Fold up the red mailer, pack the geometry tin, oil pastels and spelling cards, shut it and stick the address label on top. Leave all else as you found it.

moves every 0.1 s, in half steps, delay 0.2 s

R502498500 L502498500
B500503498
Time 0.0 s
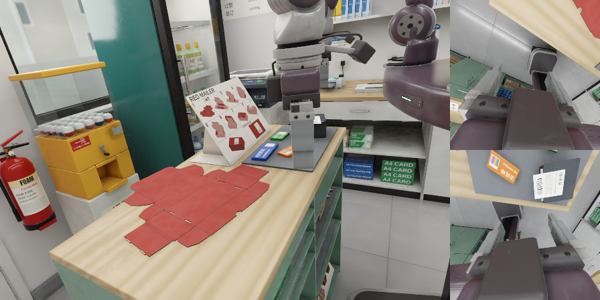C521 R584545499500600500521500598094e616431476 L526544353499600500521500598094e575437362

B499509493
B498518487
B498528481
B498537475
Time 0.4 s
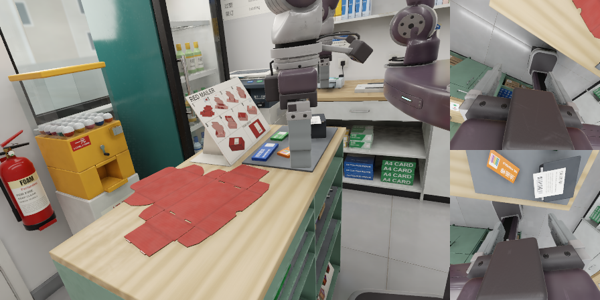C521 R585546498500600499523501597094e616431475 L525544353499600500523500597094e574437361

B497545469
B497551464
B497557460
B497562456
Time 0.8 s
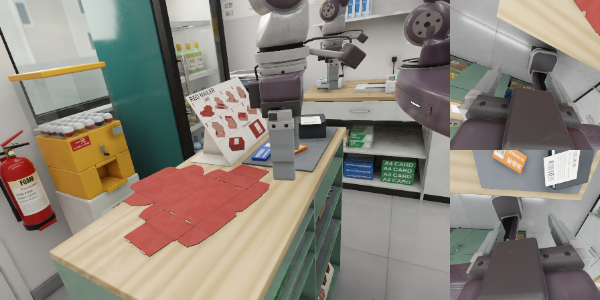C521 R589545485500600500531500595094e618431461 L518544345499600500530500595094e568437350

B497566454
B497568453
B497569452
B497569452
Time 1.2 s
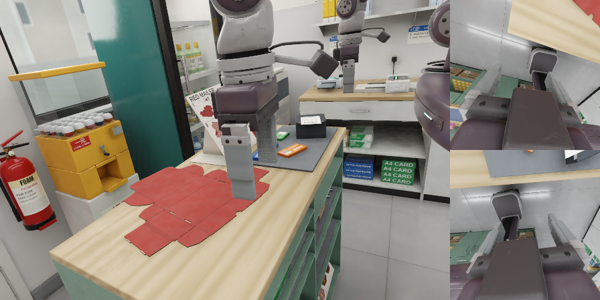C521 R594545464500600500543500590094e620431437 L505544335499600500543500590094e556437334

B496567452
B496564455
B497560458
B497554462
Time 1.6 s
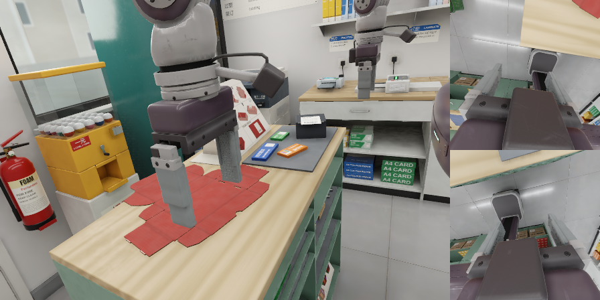C521 R596545440500600500556500583094e618431411 L489544326500600501556500583094e540437318

B497548466
B498541472
B498532477
B498523483
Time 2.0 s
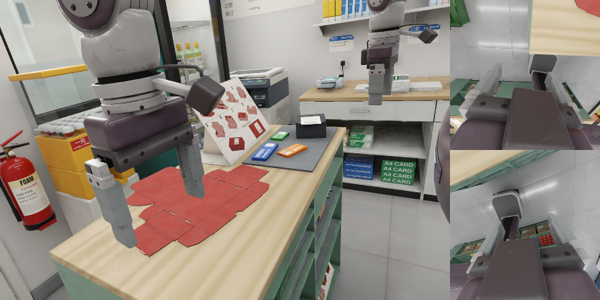C521 R595545422500600500565500576094e613431389 L476544320500600501565500576094e525437306

B499514490
B500506496
hold
hold
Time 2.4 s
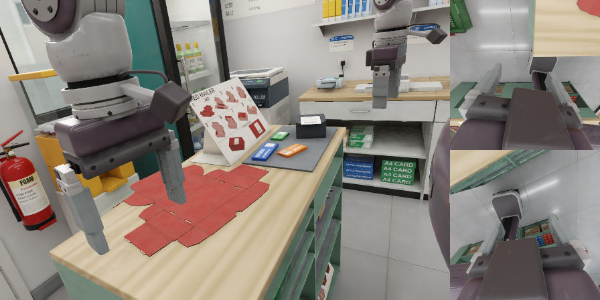C521 R595545415500600500568500573094e611431380 L471544319500600501568500573094e518437302

hold
hold
hold
R502504498 L502504498
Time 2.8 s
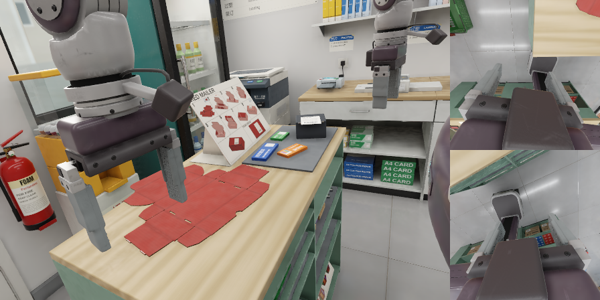C521 R595545416500600500568500573094e610431380 L471544320500600501568500573094e517437302

R502518500e500518502 L502518500e500518500
R502534500e500536500 L502534500e500536500
R502546498e500544500 L502544498e500544500
R502548498e497544504 L502546498e498544502
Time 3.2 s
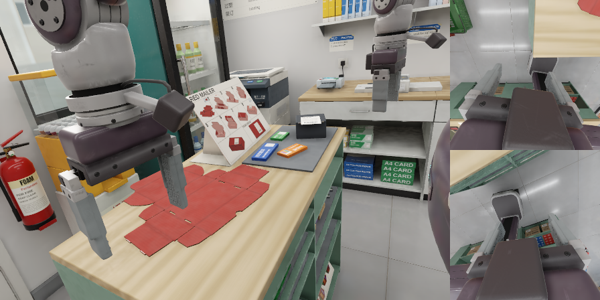C521 R595549416500600500568500573094e610433381 L471547319500600501568500573094e517438302

R500542498e500542502 L502542498e498542500
R500528498e503536490 L502528498e504536499
R502512498e503520490 L502512498e506520497
hold
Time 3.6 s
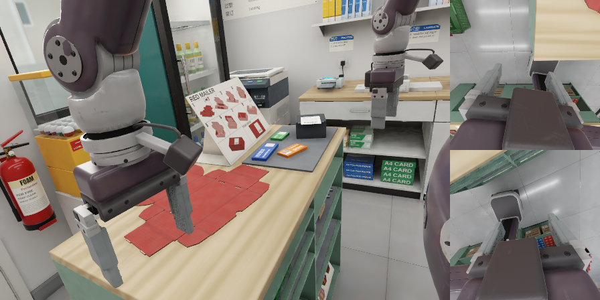C521 R595558416500600500568500573094e610442381 L471557319500600501568500573094e517448302

hold
hold
hold
R457508522500500500488 L504508549500500500497
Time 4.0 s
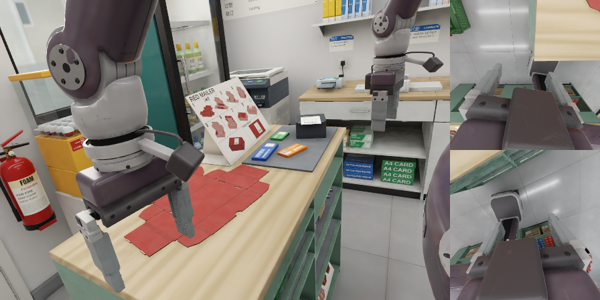C521 R595559416500600500568500573094e610445380 L471558319500600501568500573094e518450302

R413516545500500500475 L507518598500500500493
R394522556 L508524620
R391522558500500502488 L508524622500500500497
R394520554502500502500 L510524618
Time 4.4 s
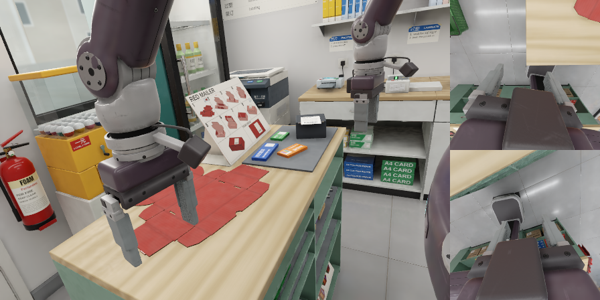C521 R583561422501600500568500573069e605448385 L472560333500600500568500573087e516453308

R396520551502500502488 L511522614502502500496
R394520550 L511522616
R394520552502500502488 L510522618502500500497
R394520554 L510522620502500500500
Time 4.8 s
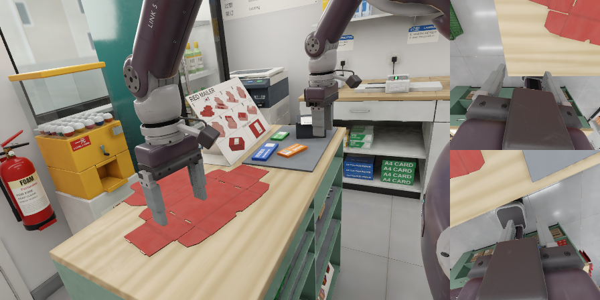C521 R560566434501600499568500573045e590457396 L474566359500600499568500573080e514460323

R394520554503500504487 L510524618504500501497
R394520554507500507500 L510524618507502505500
R394520552511500512489 L510524618511502508496
R394520552514500516500 L505526614515500510500
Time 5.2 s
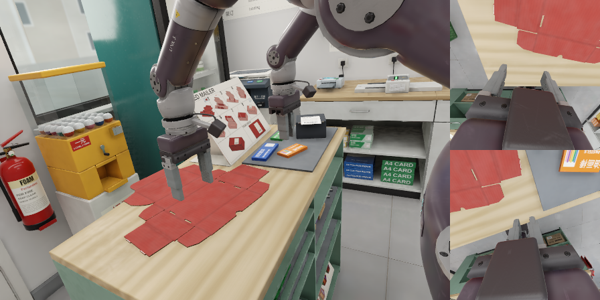C521 R536571446500600500568500573020e577471404 L476571385500600500568500573074e513473338

R396522553518500519492 L498534607517500512500
R402530553519500521500 L480548592514500514500
R410542557519500523500 L464566576514500518500
R420556558521500523500 L451580566521500525500
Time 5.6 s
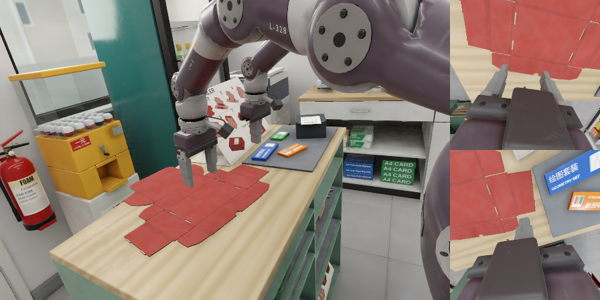C521 R514576458490599510569499573000e566488409 L476578409492599509569499573070e515488350

R428570557525500526500 L446580555528500530500
R434576558535500537500 L465550532521500521500
R442570553543500544500 L489514509511500510500
R466542530530498532500
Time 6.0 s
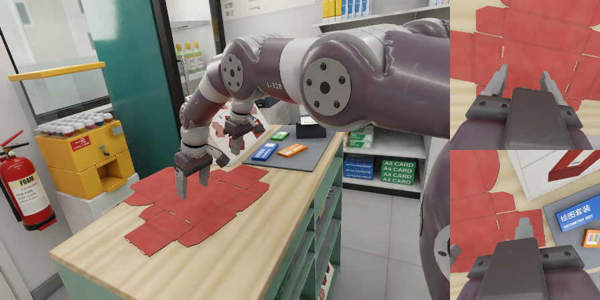C521 R496590471474593525569500573000e561512412 L466595422477595522569500573070e513508356

R487512508514498516500
R498498502
hold
hold
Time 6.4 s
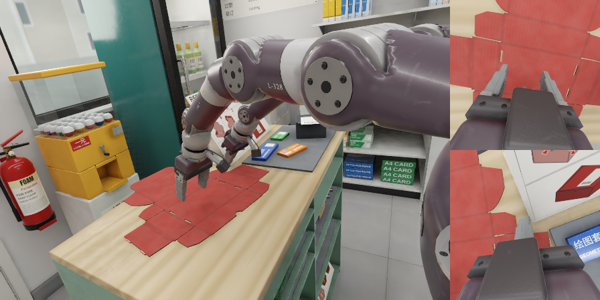C521 R490598477458581540568500573000e561520412 L466595423474593525569500573070e513509356

R502498498
hold
L503496494
hold
hold
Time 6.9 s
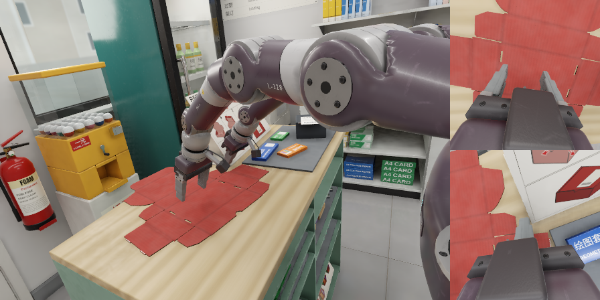C521 R490598477457581540568500573000e561520412 L465595423474593525569500573070e513509356

hold
L504528503498500498500
L505556507497502496500
L505552505
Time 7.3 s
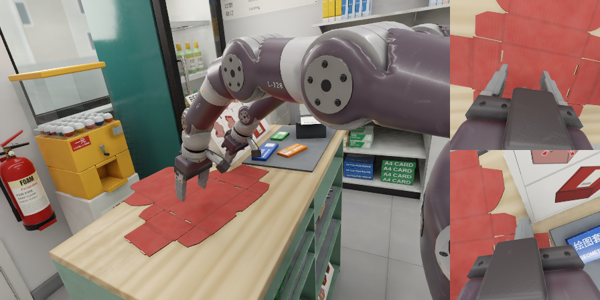C521 R490598477457581540568500573000e561520412 L465595423474593525569500573070e513508355

L502530500500500500500
L503510496
L503504494
hold
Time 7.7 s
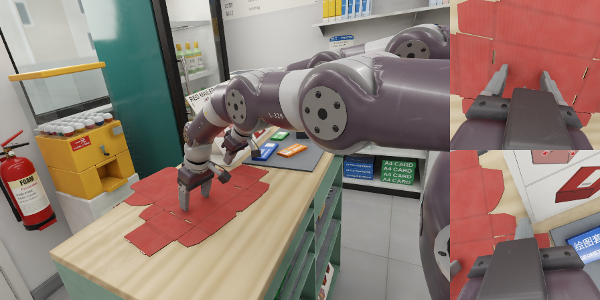C521 R490598477457581540568500573000e561520412 L466605424476594523569500572070e513521356

hold
L503506496
L503508496
hold
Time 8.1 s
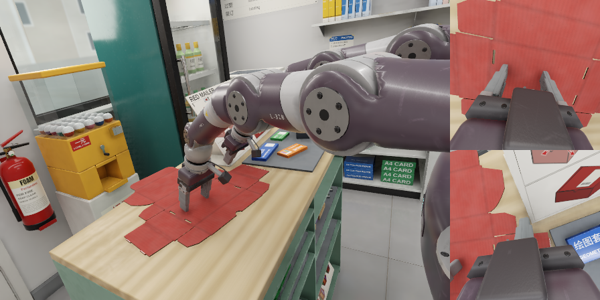C521 R490598477457581540568500573000e561521412 L466605424476594524569499573070e513521356

hold
R491490464 L497508473
R483482433 L492508451
R485482446 L492510436
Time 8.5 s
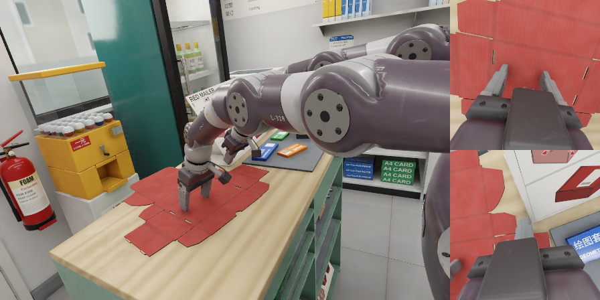C521 R490598477457581540568500573000e561521412 L466605424476594524569499573070e513522356

L494510441
R499498494498500498500 L497510459
L499510476
hold
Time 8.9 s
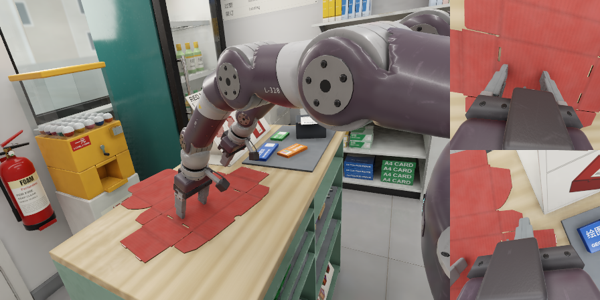C521 R488595468457581541569500573000e558513407 L464604415475594525569499573070e510510354

hold
hold
hold
hold
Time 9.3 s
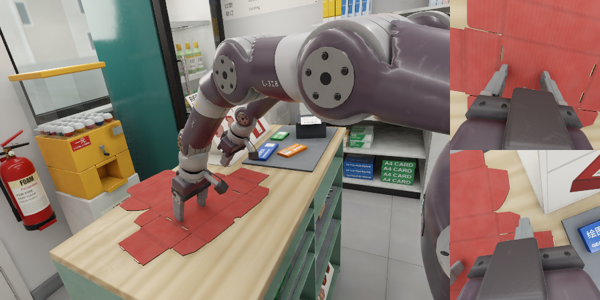C521 R487596468458582540569500573000e558513407 L464605413476594524569499573070e510508353

R503496496
hold
hold
hold
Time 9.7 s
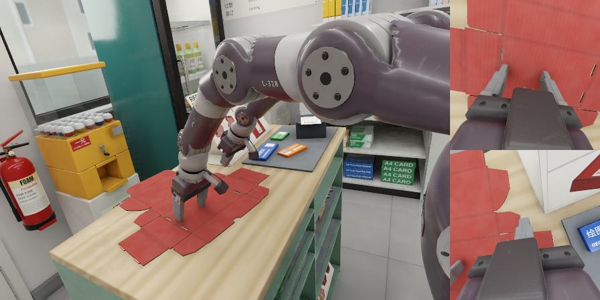C521 R488595468458581540569500573000e558513407 L464605413476594524569499573070e510508353

R501520504497502496500
R503540508493502493500
R501536504
R500520498
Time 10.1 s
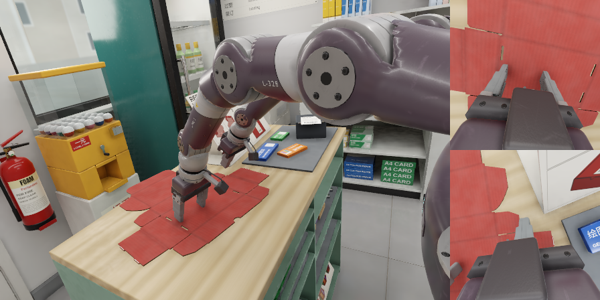C521 R488598468460583538569500572000e558515408 L464605413476594524569499573070e510508353

R499510496502500502500
R500506498
R500504498
R500504498502500500500
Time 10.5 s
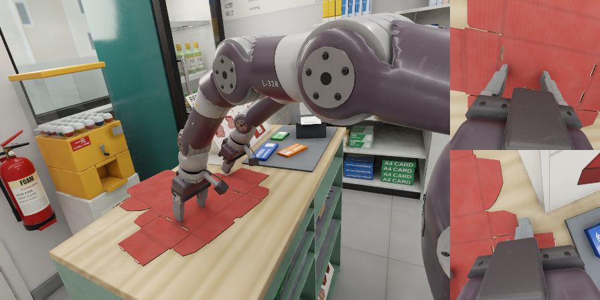C521 R488603469460584538569500572000e558522408 L464605412476594524569499573070e510508353

hold
hold
R493502489500502500500
R488500482
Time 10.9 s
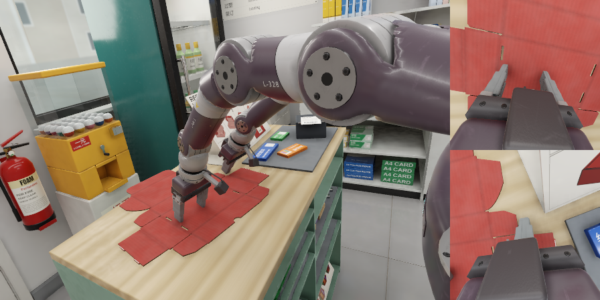C521 R488603469460583539569500572000e558522408 L464605412476594524569499573070e510508353

R488500482
R491498489
R495496491498500500500
R497494492
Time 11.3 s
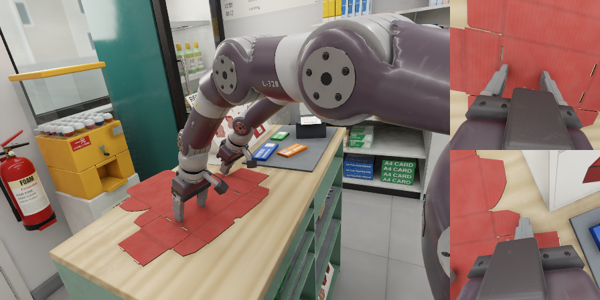C521 R486603467461583539570499571000e557522407 L464605412476594524569499573070e510508353

R497488492
R495480491498500500500
R494470487496500497500
R490462485494500499500
